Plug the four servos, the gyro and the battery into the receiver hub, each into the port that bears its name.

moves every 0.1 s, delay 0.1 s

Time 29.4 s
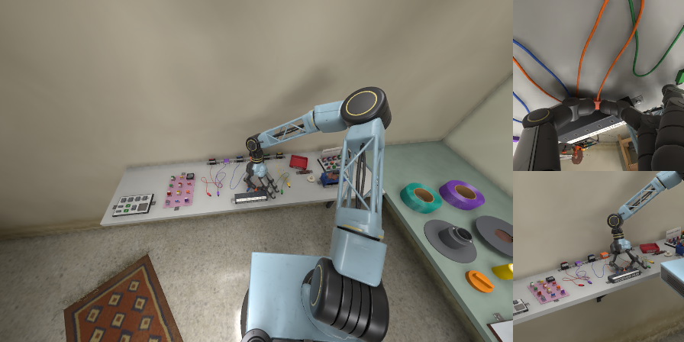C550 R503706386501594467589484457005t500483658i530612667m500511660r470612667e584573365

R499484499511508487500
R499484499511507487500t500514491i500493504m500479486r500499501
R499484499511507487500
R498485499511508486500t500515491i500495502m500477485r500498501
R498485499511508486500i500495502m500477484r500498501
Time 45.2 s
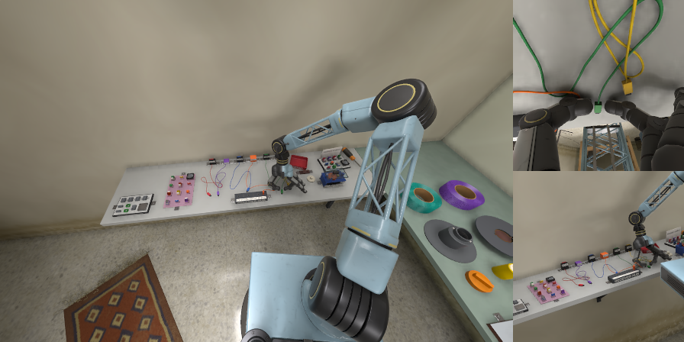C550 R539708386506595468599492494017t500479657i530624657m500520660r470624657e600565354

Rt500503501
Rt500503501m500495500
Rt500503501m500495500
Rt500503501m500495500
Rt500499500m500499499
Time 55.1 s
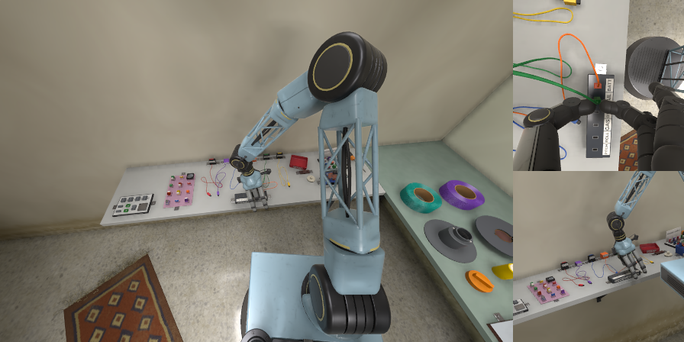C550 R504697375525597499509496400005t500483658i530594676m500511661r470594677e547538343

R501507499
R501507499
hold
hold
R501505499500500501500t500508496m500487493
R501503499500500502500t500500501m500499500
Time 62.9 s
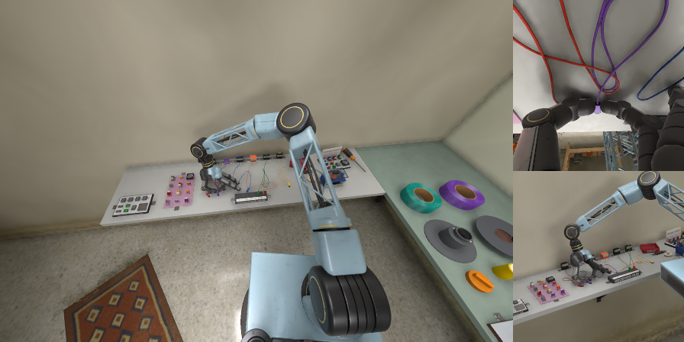C550 R447708383514595472598491519006t500483657i530618662m500513660r470620661e537592375

R500485499510508493500i500499501
R500479499512510491500i500498502r500499501
R499475498513511491500m500495498
R500473499513511491500
R500473499513510491500
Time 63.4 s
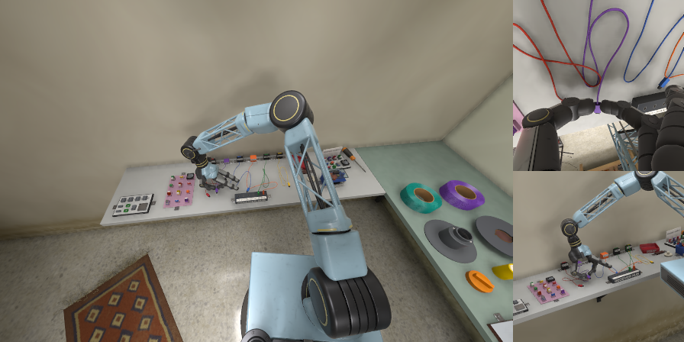C550 R447698383524596488597475497006t500482658i530615665m500512660r470619662e530578369

R502475498513510491500i500501499
R505475498513511491500
R509476497512511491500r500500499
R513479496512510491500
R517484496513510491500
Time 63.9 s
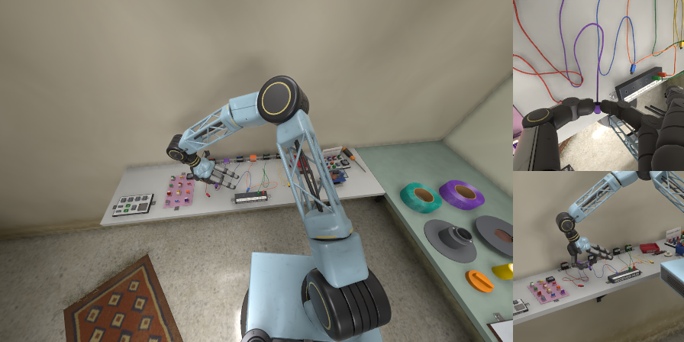C550 R451685382539592503588463470006t500482658i530616664m500512660r470618663e521563359

R520487495513510490500
R523491495512511490500
R523494495512511491500
R524497494512511491500
R524498494513510491500
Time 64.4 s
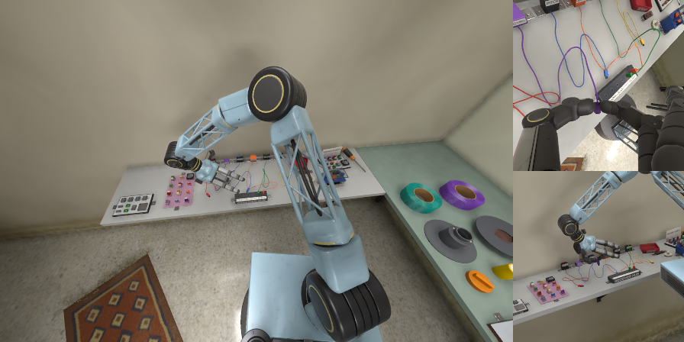C550 R463679380556582514573460444006t500482658i530616664m500512660r470614666e515555350

R524500495513510491500
R524500495512511491500
R525501495512511490500
R525502495512511490500
R524503495512511491500
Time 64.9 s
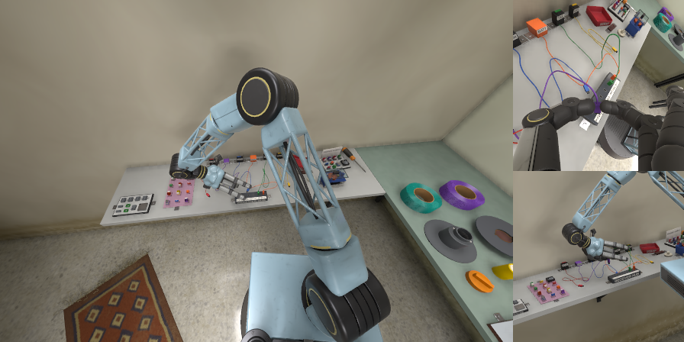C550 R477679377573566518552465422006t500482658i530616664m500512660r470614666e509553346

R524504495513510491500
R524506495513510491500
R524508495512511491500
R522512497512511491500
R518517498512511491500
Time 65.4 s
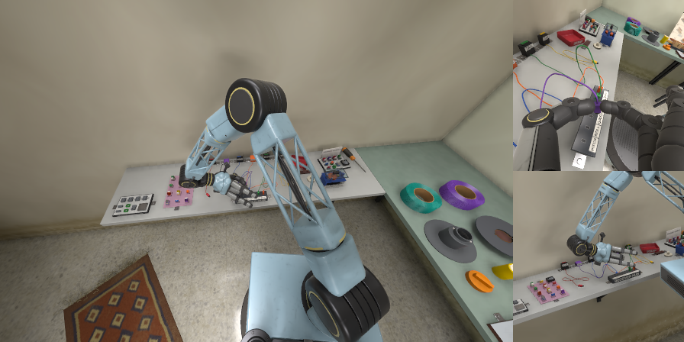C550 R490682374586549516530478407006t500482658i530616664m500512660r470614666e502557346

R513520499512511491500
R508520500513510491500
R505517500511509492500
R503514500508507494500
R503510501505504497500
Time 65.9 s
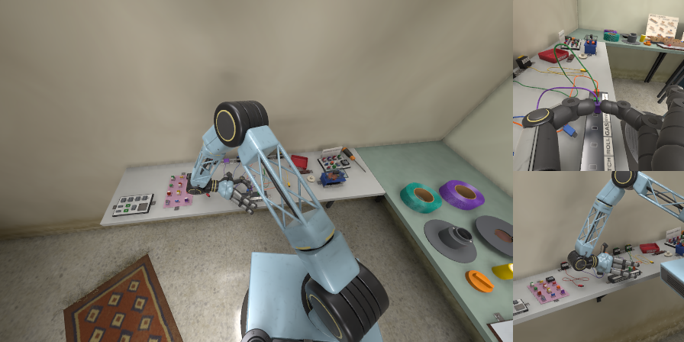C550 R496691374594533508510495401006t500482658i530616664m500512660r470614666e492572350

R502506500
hold
R500501500i500499501r500505496
Ri500497502r500504497
hold
Ri500497502
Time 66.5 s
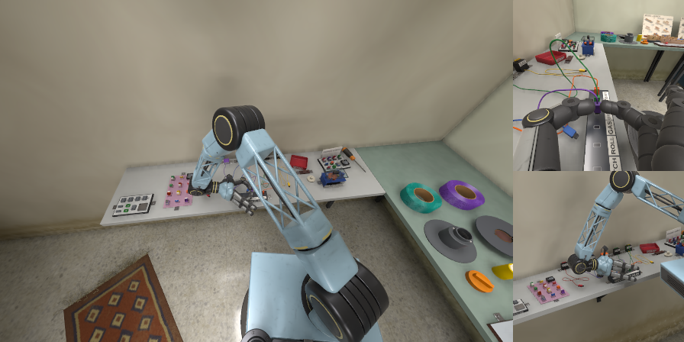C550 R496694374595530506506499400006t500482658i530615665m500512660r470615665e490576351

hold
hold
R502500500500499502500
R504500500501499504500
R504501500501500505500
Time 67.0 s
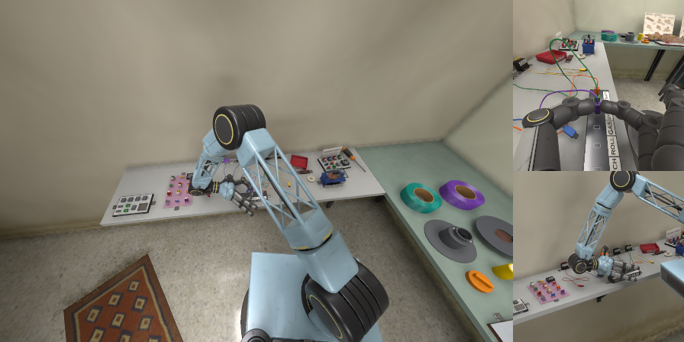C550 R497694374595531506507499400006t500482658i530612666m500512660r470617664e490575350

R503502500501500505500
R503503500500499504500
R503503500
R502504501
R501503501
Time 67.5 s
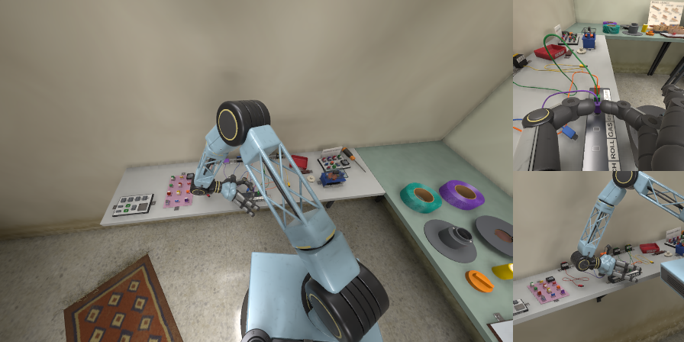C550 R498696374592538508508501400006t500482658i530612667m500512660r470617664e493572351

R500502500
R500503499m500495497
hold
Ri500501499
Ri500502499r500502498
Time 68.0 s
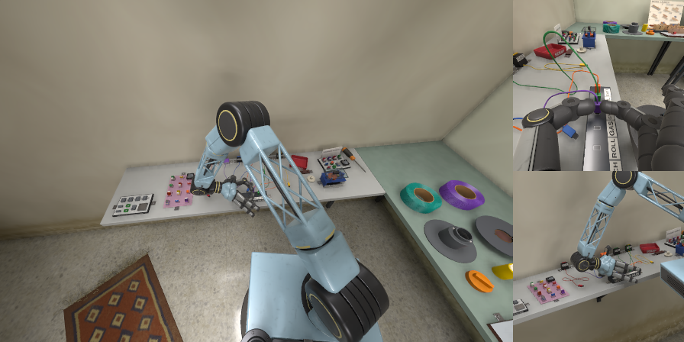C550 R498696374592538508508501400006t500482658i530612666m500512660r470617664e493573351

Ri500503498
hold
R501501500500500503500r500504497
R501500500499500507500i500501499
R502500499498500513500
R501500499498500517500
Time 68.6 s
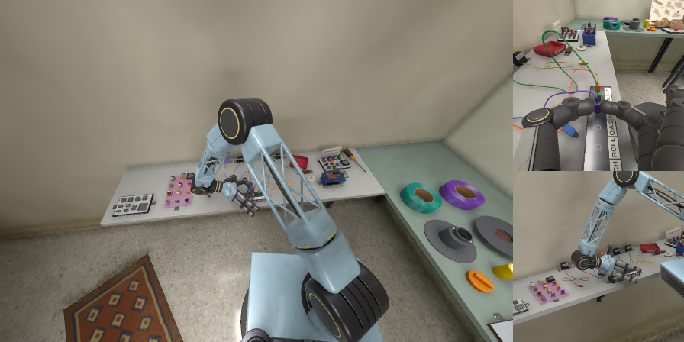C550 R498696374590542508508501400006t500482658i530615665m500512660r470617663e495570351

R501500499497501519500
R501500499497501520500
R502500499497500520500
R502500498497500520500
R501500499497500520500
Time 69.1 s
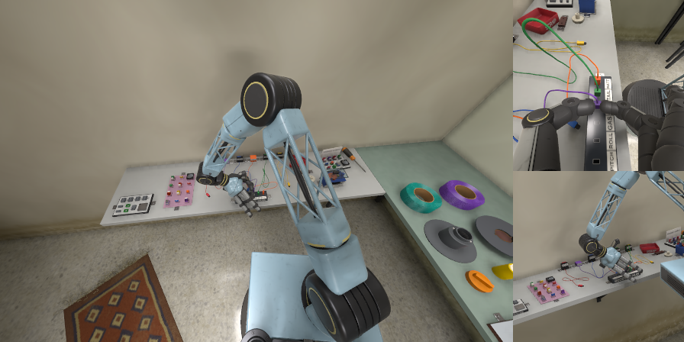C550 R498697374571570506508500400006t500482657i530616664m500512660r470619662e513554349

R501500500497500520500
R502500500497500521500
R502501500497501521500
R502501499497501520500
R501501500497500519500
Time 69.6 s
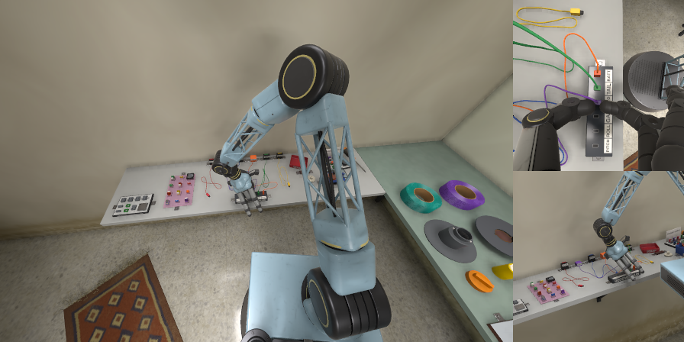C550 R498697374544590503508499400006t500483657i530616664m500512660r470620662e535542345

R501502500498500515500
R501502500498500511500
hold
hold
hold
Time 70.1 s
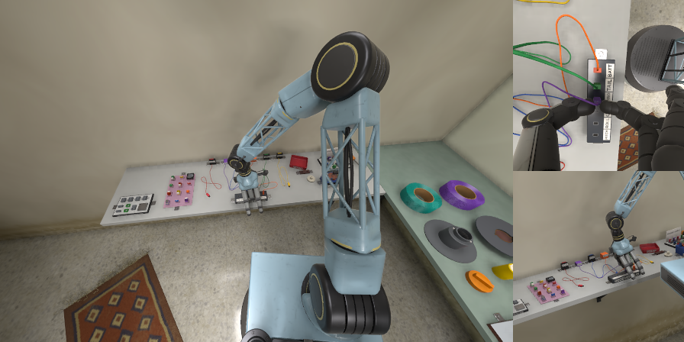C550 R497697374518598500508498400006t500483657i530616664m500512660r470620662e549538343

R500503500
R501505500
R501506500
R501508500
R501508500
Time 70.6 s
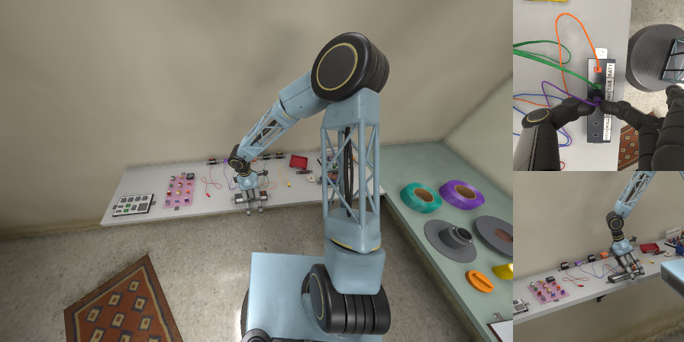C550 R497697374518598500508498400006t500483657i530616664m500512659r470620662e549539344

R501508500
R501508499
R501507499t500504500i500499501m500493498r500499500
R501507500
Rt500505499i500497502m500492497r500499501
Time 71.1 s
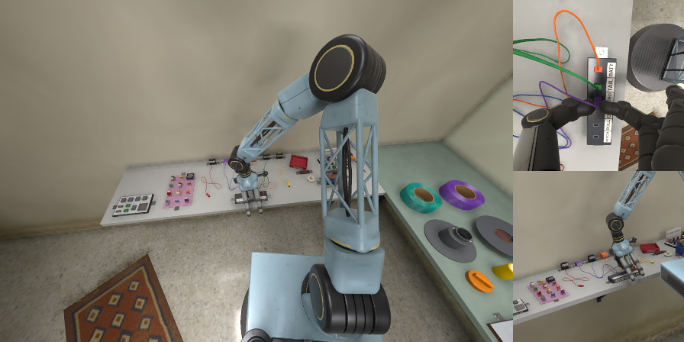C550 R497699374518598500508498400006t500483656i530616664m500512658r470619662e549539344

hold
Rt500506499i500497502m500490497r500503498
hold
R502505499500500500500t500505499i500498501m500492497r500499500
R502504499500500501500t500502500i500500501m500497499
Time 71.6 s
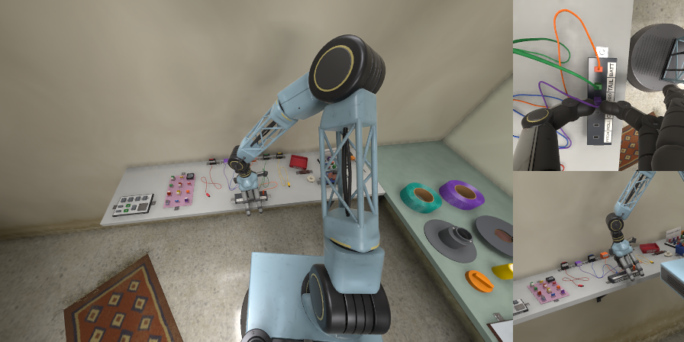C550 R497699374518598500508498400006t500483656i530612667m500512658r470617664e549540345

R502503499499500502500t500499500i500501499m500501500
Rr500501500
Rt500499500r500501500
R501502499500500500500t500498500i500496502m500502500
Rt500496501i500504496m500504501
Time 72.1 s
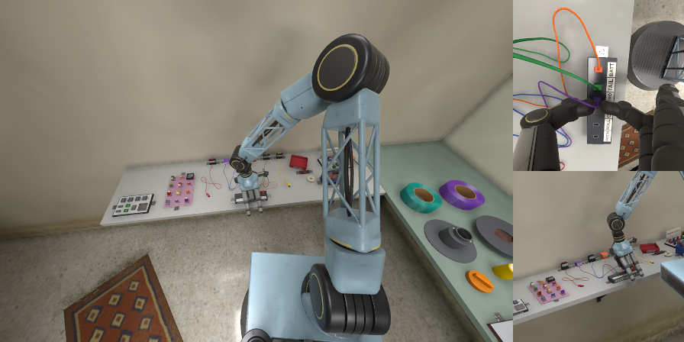C550 R497699374516599499509498400007t500482656i530609669m500513658r470617664e550539344

Rt500495501m500505501
R501502500t500495501
R500500500m500501500
R499495500t500499501i500510492m500502501r500503497
R499488500t500501501i500511492m500502501r500506495
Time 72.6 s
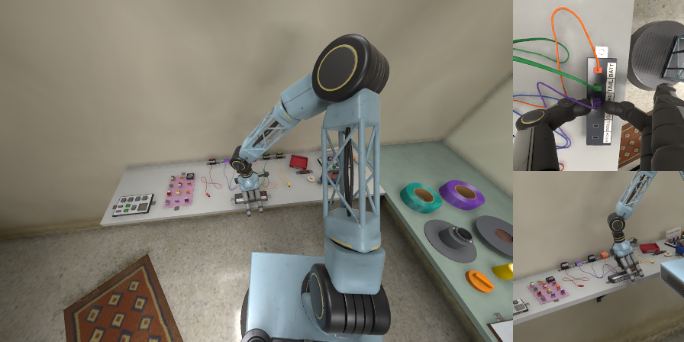C550 R497699374516599499508498400017t500477656i530606671m500517659r470617664e550539344

R499476500499497500500i500511492m500503501
R498466500497493501500t500501501r500508493
R498462501496488501500i500507495r500505496
R500463502494484501500i500505496
R507465504493483501500i500505496
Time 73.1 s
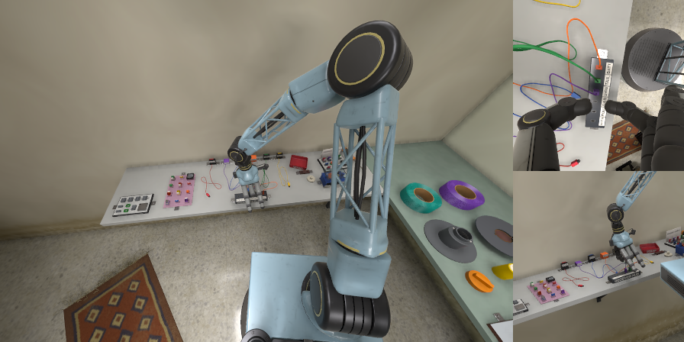C550 R496686374515599498519495402019t500477658i530616665m500520660r470623659e556533338

R516469507493482501500i500506494
R524477511493482501500i500506495
R530485514493482502500
R535492516493482502500i500505496
R536496516494482501500
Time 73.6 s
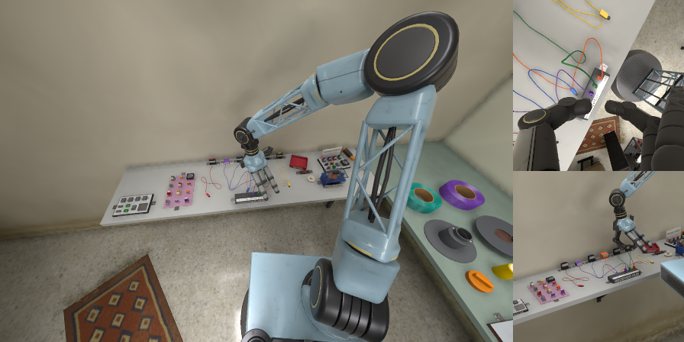C550 R506671378514599491551485415020t500477658i530622660m500520660r470624657e572531333

R535499515494482501500
R535501515494482501500
R536502516494482501500e529516508
R535504515494483501500
R534506515494483501500
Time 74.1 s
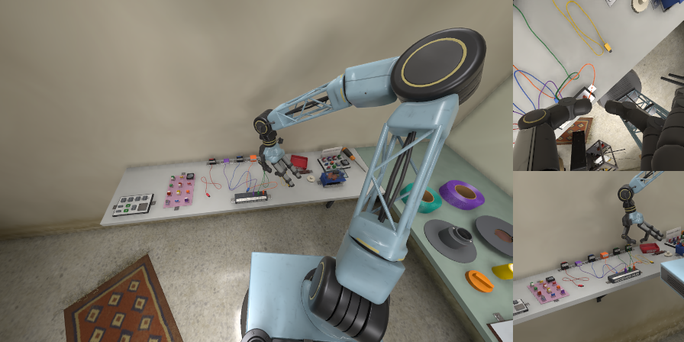C550 R523670385515598485575479437020t500477658i530625657m500520660r470624657e588538336

R534507515494482500500
R533511514494482500500
R532515514494482501500
R527521512494482501500
R521527510494482501500
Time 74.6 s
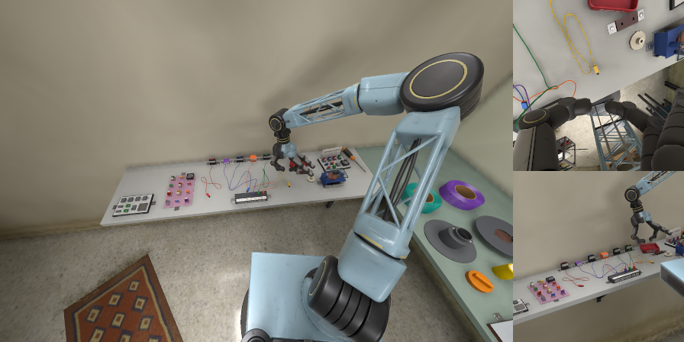C550 R542674393519596480592475469019t500477658i530625657m500520660r470624657e601548340

R513533506494482501500
R506535502494482501500
R502531500495482501500
R499525500495483501500
R499517500496487500500
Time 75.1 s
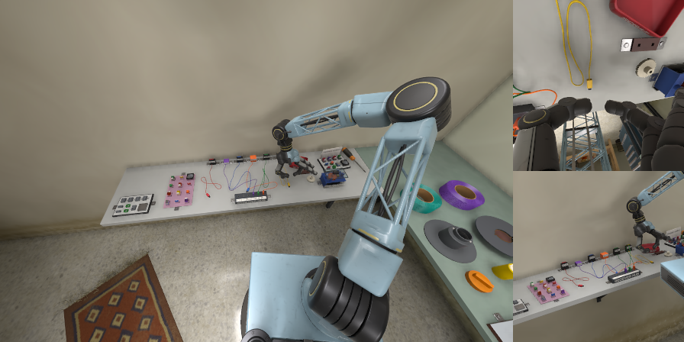C550 R551692397525594475597477509019t500477658i530625657m500520660r470624657e605563350

R500510500498491500500
R500504499499496500500
hold
R500500500500500500500
hold
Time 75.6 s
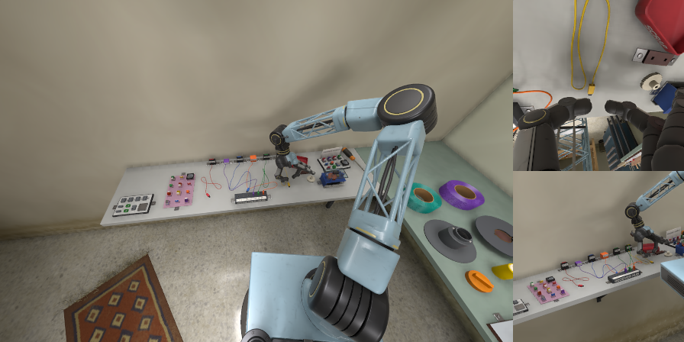C550 R551697397528593475595478524019t500477658i530625657m500520660r470624657e605568353

R500500501t500502500m500499500
R500504505500502501500t500505500m500495500
R500510508500505502500t500503499i500498502m500495498r500499501
R501516509500508503500t500501500i500499500m500499500r500500499
R501518507499510504500t500502500m500499500
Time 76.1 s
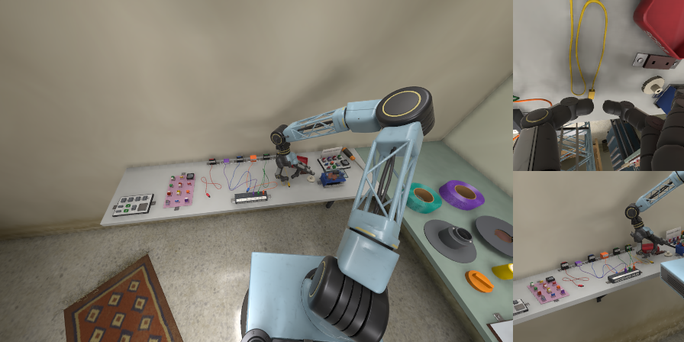C550 R551700399525593473596480519012t500481658i530625657m500516659r470624657e605570354

R501516504499509503500t500503498i500498501m500493497r500498502
R501514501500506502500t500501500i500503497m500500501r500501499
R500509500t500501500m500499500
R500505500t500500501m500502502
R500502500i500503497m500501501r500505496
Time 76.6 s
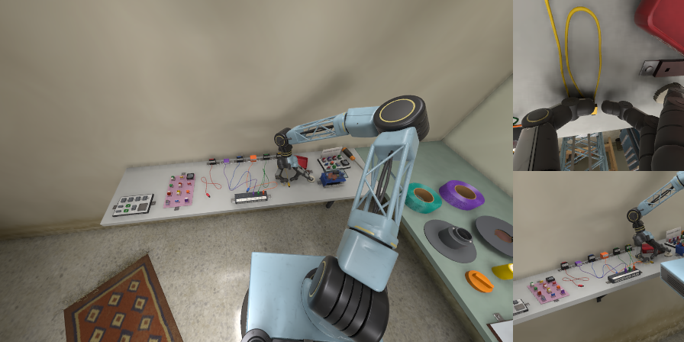C550 R551707400518594470598484508009t500482657i530619662m500515659r470622659e608577357

R500501500i500503497r500505496
hold
Ri500506494
Rt500498501m500502500
R498500500500500501500t500495501m500504500
R496500500t500494501m500504500
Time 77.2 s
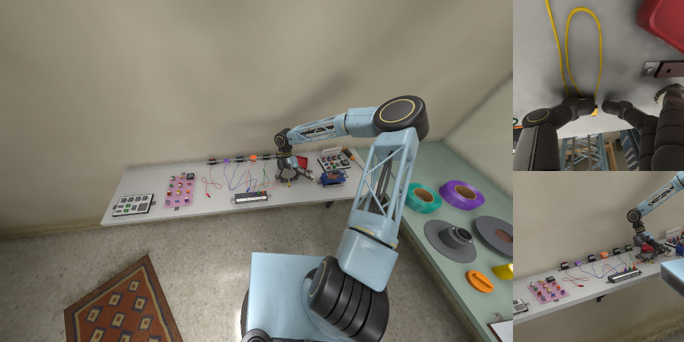C550 R551708400518594470598484509010t500482657i530619662m500516660r470625657e609577357

R495500500500500501500
R495500499500499501500t500496501i500506495
R496500498t500497501
R497500497500498501500i500504497
R499501496500497501500i500502498
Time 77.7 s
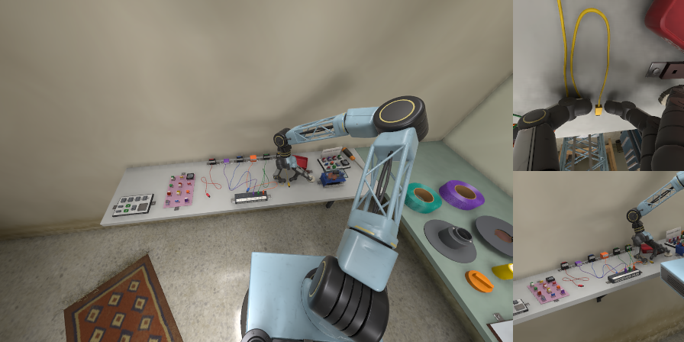C550 R549708400516594470599486509018t500478658i530621660m500519660r470625657e608577357

R502501495i500501499
R504500495500498500500
R504501496500498500500t500499501
R503501497500498500500
R502501498t500500501
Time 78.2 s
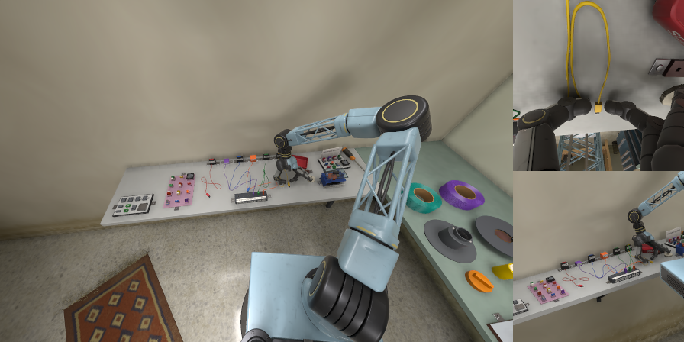C550 R549708398516594471598487514019t500476658i530624657m500519660r470625657e610577356

R501502498t500501500
R501502499
hold
Rt500501501
hold
Rt500501501
Rt500501501
hold
Rt500502500m500498500
Rt500505500m500495500
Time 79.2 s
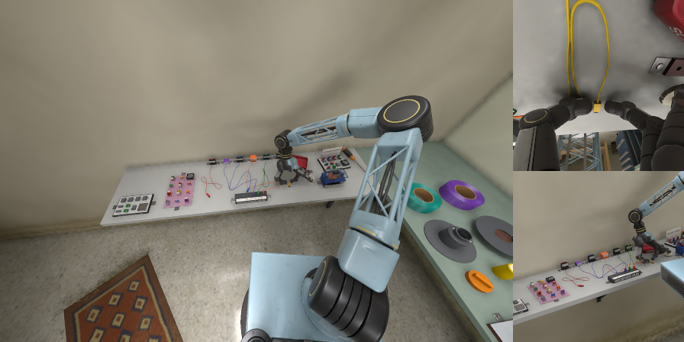C550 R550708397516594471598488515018t500478658i530624657m500519660r470625657e610576355

hold
Rt500504500m500495500
Rt500503500m500495500
Rt500503500m500495500
Rt500499500m500499500
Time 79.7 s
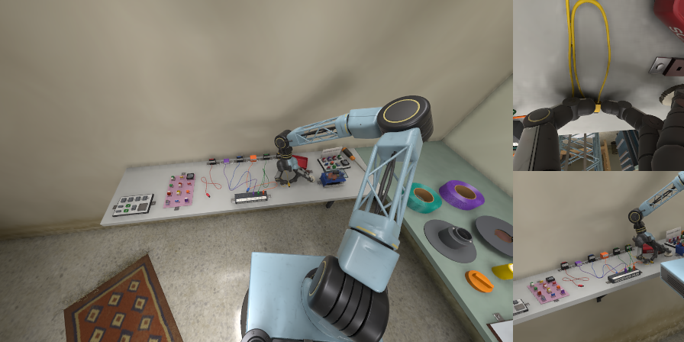C550 R550708397516594471598487515007t500483658i530624657m500513660r470625657e610576355

Rt500503498i500498502m500494497r500499501
Ri500497503r500497502
Rr500496503
Ri500497502r500497503
Rr500496504
Ri500499501r500496504
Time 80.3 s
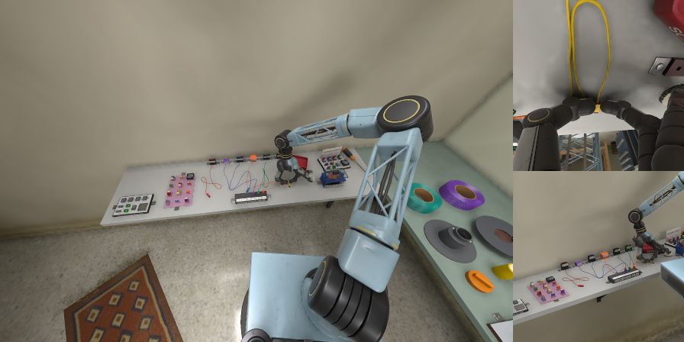C550 R550708397517594471598487515006t500483658i530622660m500513660r470621660e610576355

Ri500497502r500498501
R500500500500500499500
R500498500501503499500
R499494500502506498500
R500485500504511496500i500499501m500494497
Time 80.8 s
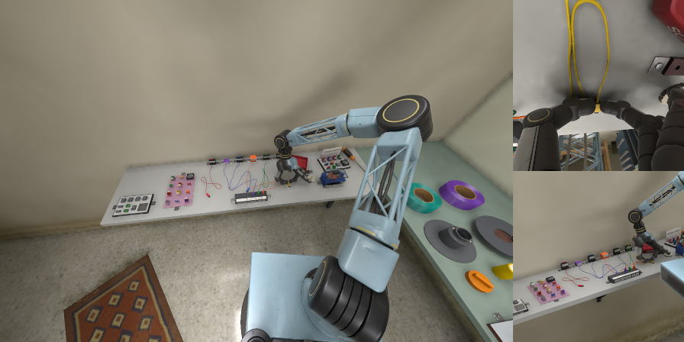C550 R550708397517594471598487514005t500483658i530617663m500512660r470615665e610576355

R500478500505515495500
R500472499505516495500t500505498i500497502m500493496r500505496
R499469499505516494500
R498468499505516493500t500506497i500497502m500491495r500504497
R496469499505516492500i500497502m500490495r500503498
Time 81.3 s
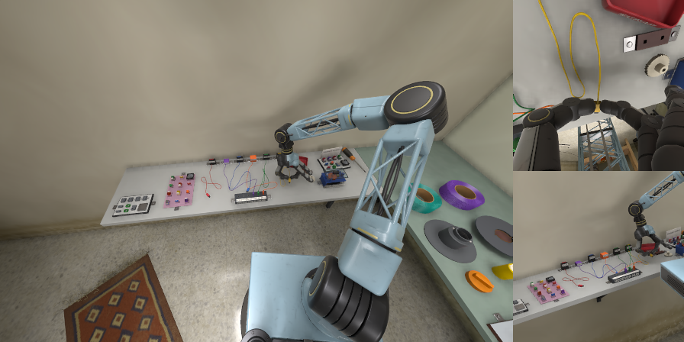C550 R550696397518595475596478485005t500483658i530614665m500512660r470614666e606563350

R493470498505516491500
R488471496505515491500t500507496i500497502m500488494r500500499
R482475493505515491500
R479479492505514490500t500508496i500497502m500487493r500498502
R475484491505513489500t500509495i500497502m500486492r500493505
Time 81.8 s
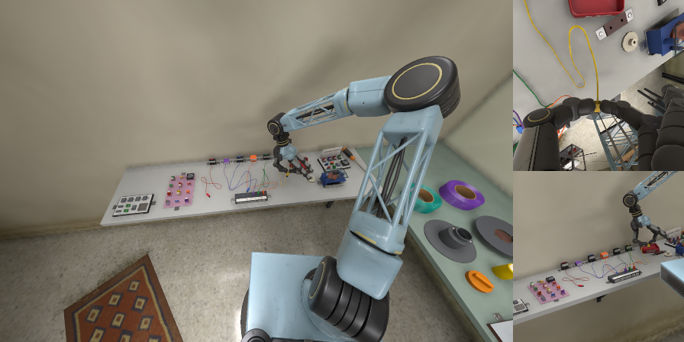C550 R545680395527594478583466455005t500483658i530611667m500512660r470615665e594548344

R471488489505513488500i500496502r500492505
R471492488506512487500t500510495i500497502m500485491r500496503
R470494489506511487500t500510494i500497502m500484490r500496502
R469496488507511487500t500511494i500497502m500483490r500496502
R469498488507510486500
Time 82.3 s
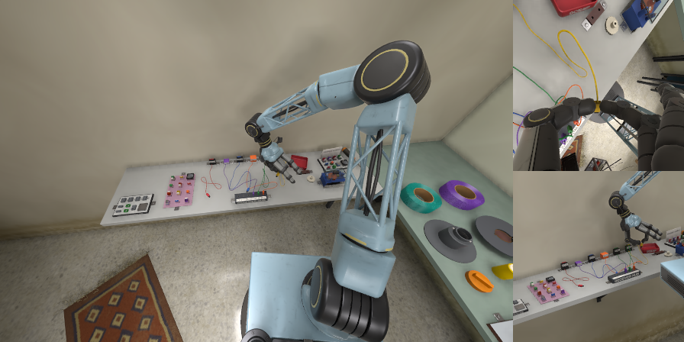C550 R532674390541589480562457435005t500483658i530607670m500512660r470609669e573543346

R469499488508508485500t500512493i500497502m500482489r500496502
R469500488509507485500t500513493i500497502m500481488r500497502
R469501488509506486500e456511509
R470502488509506486500t500513492i500497501m500479487r500497502
R470504488510505485500
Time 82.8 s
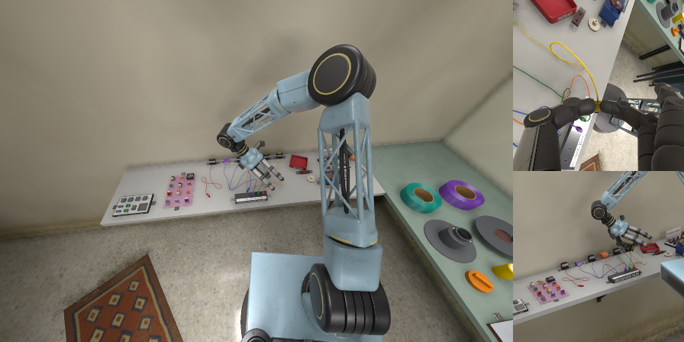C550 R513673383562577484535455418005t500484659i530602673m500512661r470603672e548546351

R469504487511504485500t500514491i500497501m500477485r500496502
R469505487512503486500
R471508487512502486500t500515490i500497502m500476484r500497501
R472511488512502486500t500516490i500497502r500497501
R474516488513502487500
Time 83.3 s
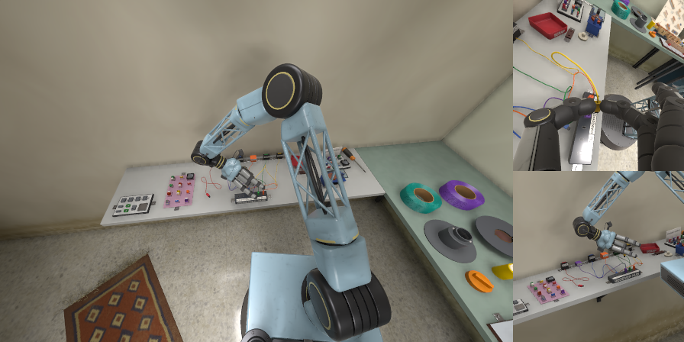C550 R497675377580560493517466408005t500484659i530599674m500512661r470598675e521555353

R482523491514501488500
R490528494514500488500i500498501r500498501
R496528496514501488500
R500524498514501489500e460525490
R503519499511500492500e467518489
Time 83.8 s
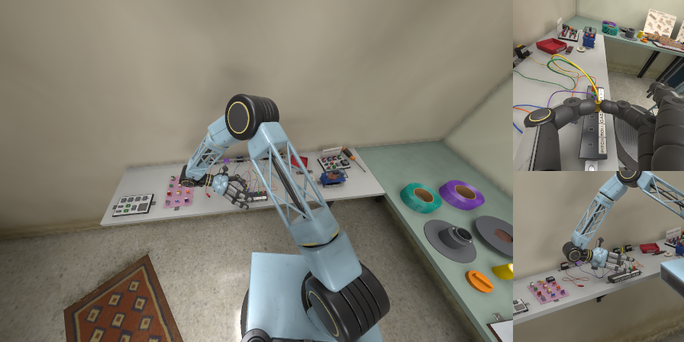C550 R489686373591541502509485402004t500484659i530596676m500512661r470596676e497572353

R502514499507500495500e480515495
R502510501504500498500
R502506501
hold
hold
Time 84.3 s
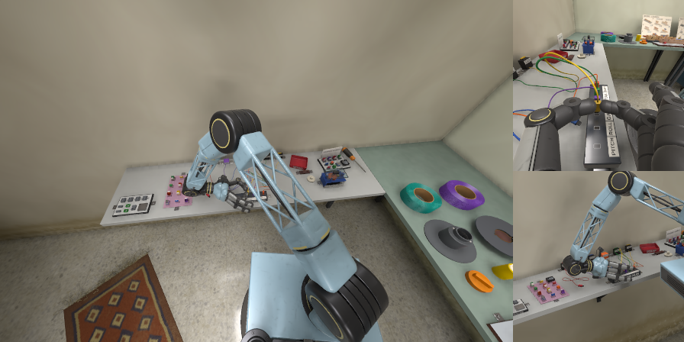C550 R490694373595530506507499400004t500484659i530595676m500512661r470595676e487579350

R500500500
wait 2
R500501500498504500500
R500503501497507501500
R501504502
R501503501499501500500
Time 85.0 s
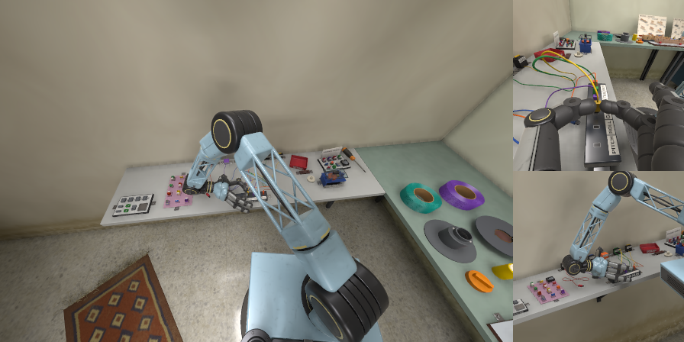C550 R490695373595531501502497400004t500484659i530595676m500512661r470595676e488580352

R501502499
R501502500
R501502500
R501502500
R501502500
R501502500
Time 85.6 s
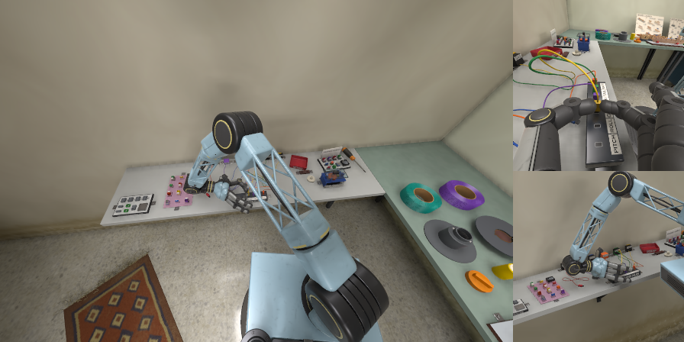C550 R490696373595531500501496400004t500484659i530595676m500512661r470595676e488581353

hold
hold
R501501500499500504500
R501500500499500508500
R502499500499501513500
R501499500498501517500
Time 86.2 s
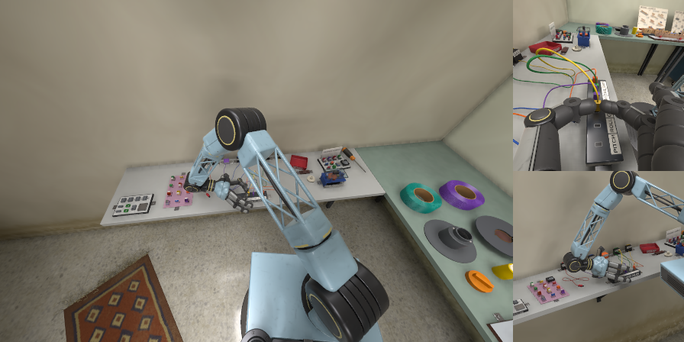C550 R490696373592538499501496400004t500484659i530595676m500512661r470595676e491578353

R502499499497500519500
R502498499497500519500
R501498499497500519500
R501498499497500520500
R502498500497501520500
